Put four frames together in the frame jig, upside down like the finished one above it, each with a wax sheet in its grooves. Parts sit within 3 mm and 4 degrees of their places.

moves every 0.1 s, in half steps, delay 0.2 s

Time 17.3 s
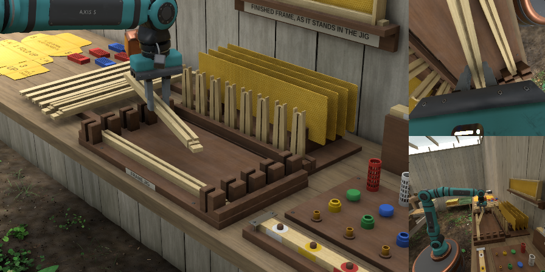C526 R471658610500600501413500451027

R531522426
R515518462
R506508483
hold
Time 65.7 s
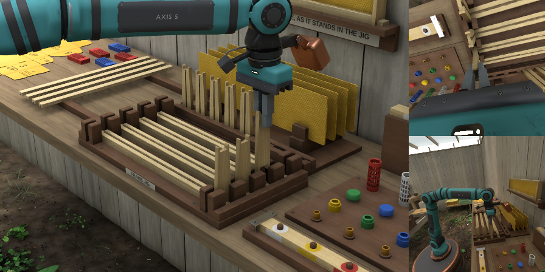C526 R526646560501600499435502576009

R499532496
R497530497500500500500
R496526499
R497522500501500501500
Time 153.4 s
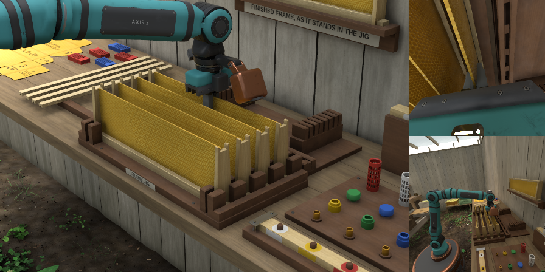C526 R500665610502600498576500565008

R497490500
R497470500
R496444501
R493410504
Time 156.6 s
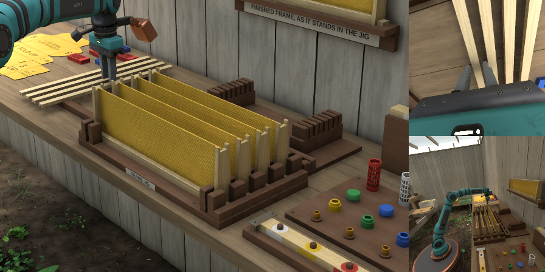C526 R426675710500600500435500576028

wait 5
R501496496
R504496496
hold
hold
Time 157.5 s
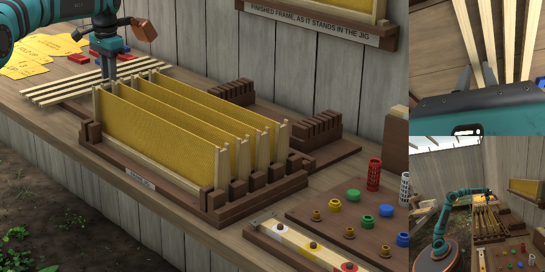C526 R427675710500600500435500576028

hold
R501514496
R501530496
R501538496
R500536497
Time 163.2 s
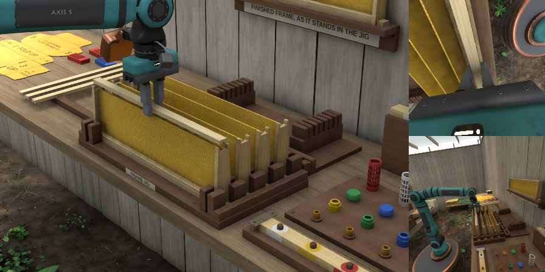C526 R469648584500600500424500435018

R499510499
hold
hold
R497500500
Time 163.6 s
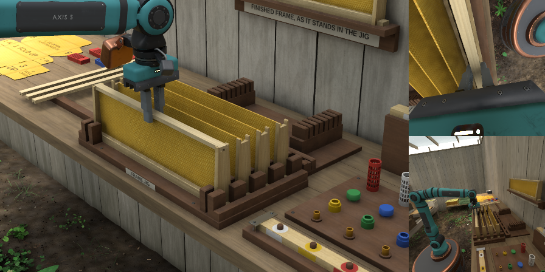C526 R469651584500600500424500435018

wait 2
R499498499500500500510
hold
R499496499
R497490500
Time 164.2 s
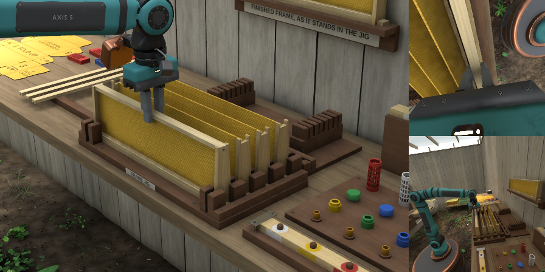C526 R469651584500600500424500435028

R497470500
R494444506
R486416528500506500500
R476402558500514500500
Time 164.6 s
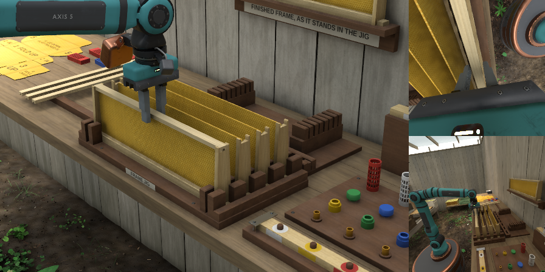C526 R469649584500600500424500435028

R464418599500528500500
R453446628500540500500
R446482646500550500500
R443504652500554500500
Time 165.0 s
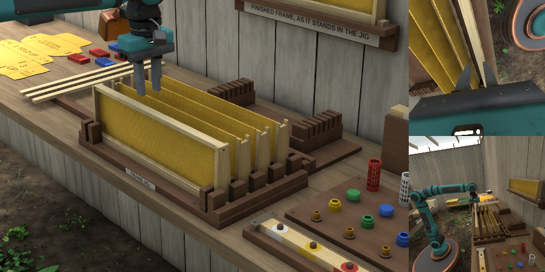C526 R465634595500600500418500443028

R443522654500554500500
R443532654501554501500
R443540652503554500500
R443544649503556500500
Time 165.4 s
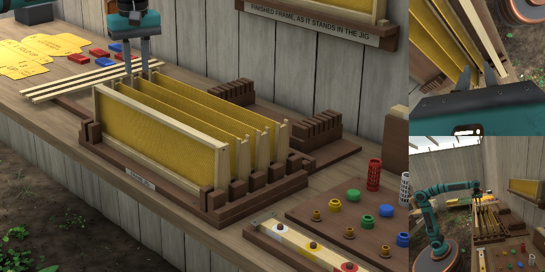C526 R456635620500600499404500471028

R444548647501556499500
R446554649500554500500
R446556649501554501500
R446558649503554500500
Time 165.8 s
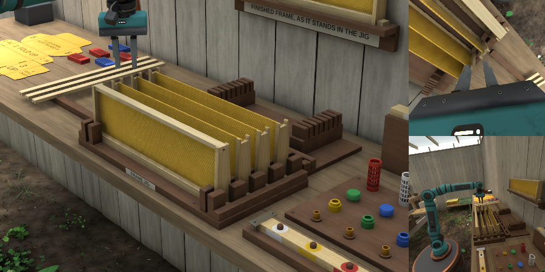C526 R447642645500600499400500503028

R446556646503554500500
R446556646501554499500
R447558645501554501500
R447558645501554501500
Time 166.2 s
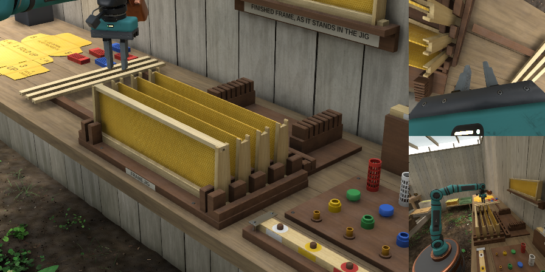C526 R438652670500600499406500534028

R447558642501554501500
R447558642501552499500
R450560636501544499500
R454558626501534499500
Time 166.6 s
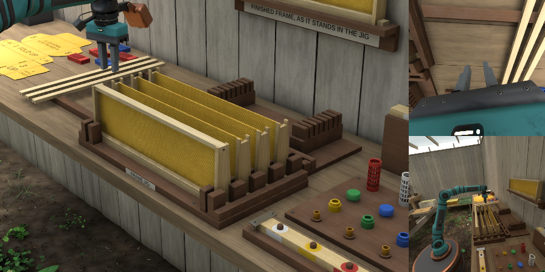C526 R429662695500600499421500562028

R464554596501520501500
R476544564501510501500
R489526531
hold
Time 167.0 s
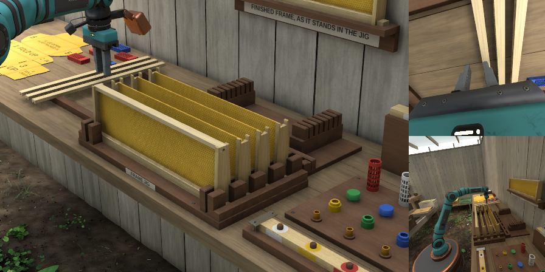C526 R421673715500600499434501575028

R499500501
hold
hold
hold
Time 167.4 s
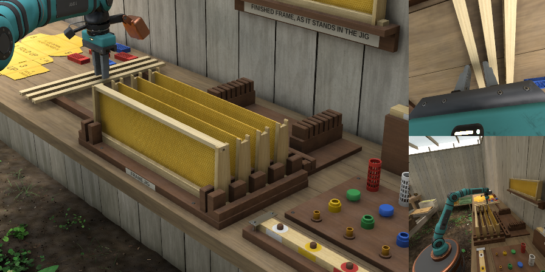C526 R420675718500600500435500576028

hold
R503496497
R504496496
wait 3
R500514497
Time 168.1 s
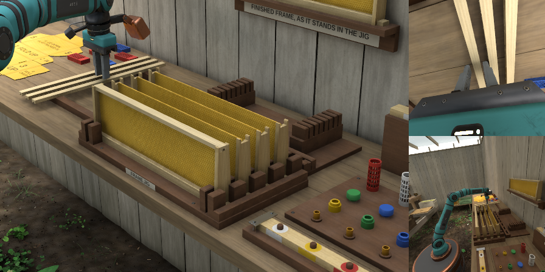C526 R421675718500600500435500576028

R500530497
R500538497
R500536497
R500520497
R500510497500500500472
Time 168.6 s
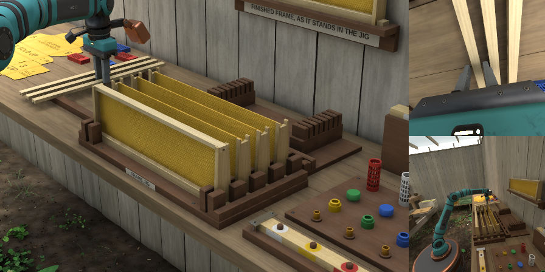C526 R421680718500600500435500576028

hold
hold
hold
R500494497
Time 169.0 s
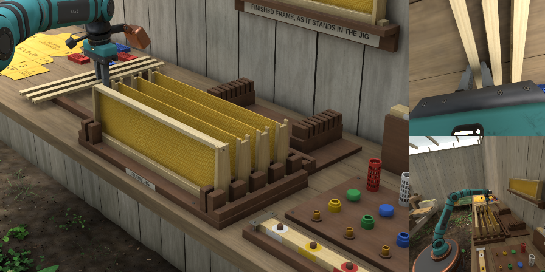C526 R421682718500600500435500576018

R500472497
R501444496
R506404486500496500500
R513376470500488500500
R525364443500474500500
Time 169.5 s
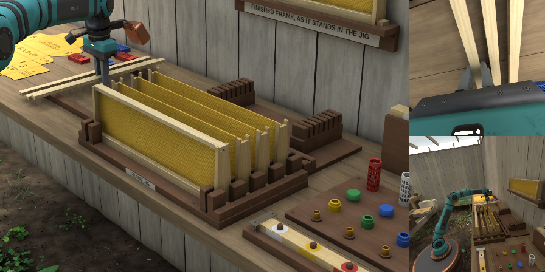C526 R421675717500600500435500576018

R536370418500462500500
R549390394500452500500
R557408377500448500500
R563430365500446500500
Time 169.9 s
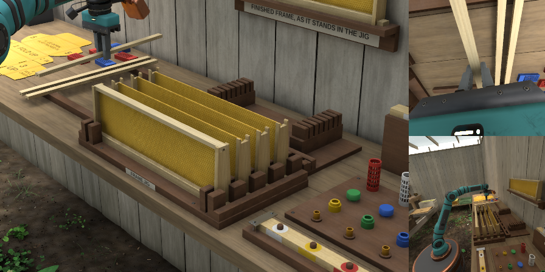C526 R426654706500600500421500562018

R564444358500446500500
R566458354500446500500
R569466351500446500500
R567476350500446500500
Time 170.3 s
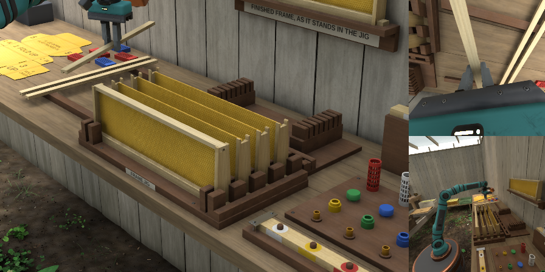C526 R437644683500600500406500534018

R569482348499446499500
R567486350499446499500
R569490351499444499500
R569492351500444500500
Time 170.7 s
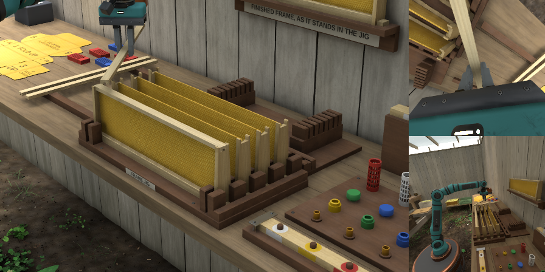C526 R449641658500600500400500502018

R567494350500444500500
R569494348500446500500
R567494350499446499500
R567496350499446499500
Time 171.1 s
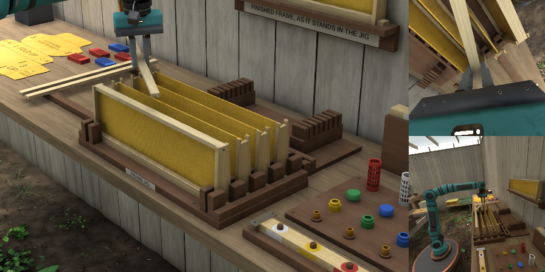C526 R460640633500600501405500470018

R567498353499448499500
R564500355499456499500
R563504365497466500500
R549510394497480500500
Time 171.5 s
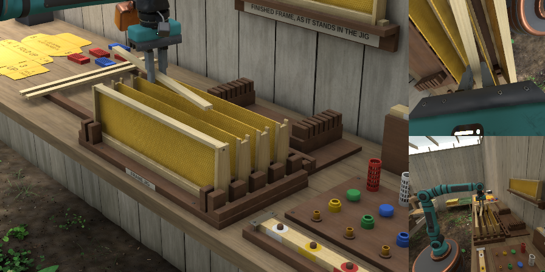C526 R472640608500600501418500442018

R535516425
R517514460
hold
hold
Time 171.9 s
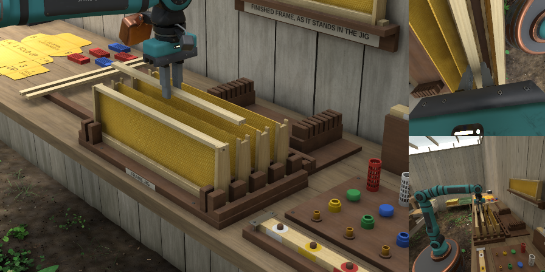C526 R479642593499600500424499435018

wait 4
R496498501
hold
hold
hold
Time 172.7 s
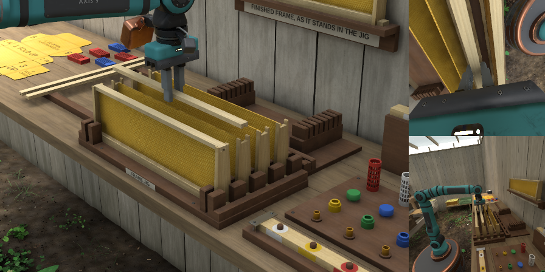C526 R479643593499600500424499435018

hold
R497508497501498499500
R499518496500498497500
R499524496
R499524499
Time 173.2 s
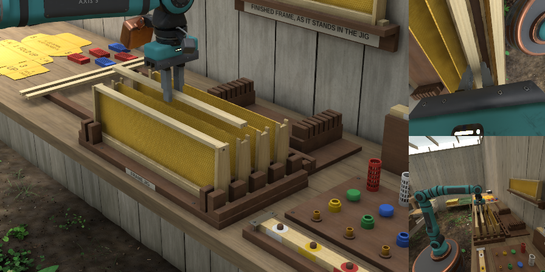C526 R479644593500600500424500435018

R499522501
R497522500
R499520499
R499516499
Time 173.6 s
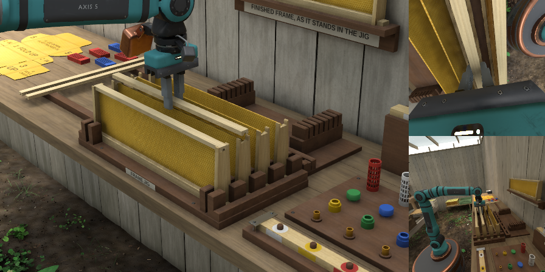C526 R479648592501600500424500435018

R499510499
hold
hold
hold
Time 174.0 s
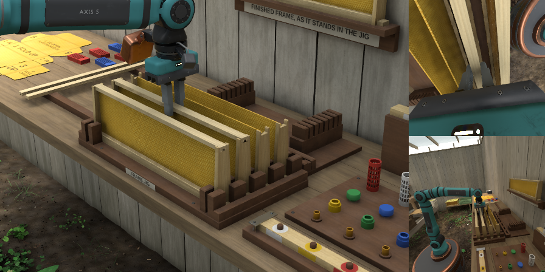C526 R479651592500600500424500435018

hold
R497498500500500500510
hold
R497496500
R497490500
R497470500
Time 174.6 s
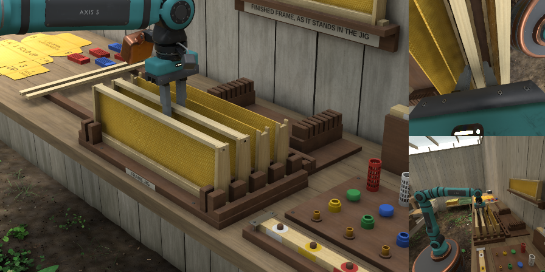C526 R479651592500600500424500435028

R494448506
R483426528500506500500
R468416558500512500500
R451430595500524500500
